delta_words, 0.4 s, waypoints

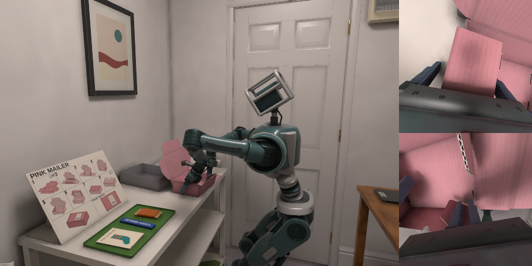R 56 539 1504, -9 97 -24, 33 25 91, 14. L -80 544 1359, -46 85 24, 40 -5 92, 110. Base. Camera 574, 0 17 99, 100 1 0

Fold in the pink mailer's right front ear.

R left 24 up 64 away 6 tipaway 6 cw 17 tipright 5 open 52 L left 3 down 21 near 5 tipaway 1 tipleft 2 B500500500
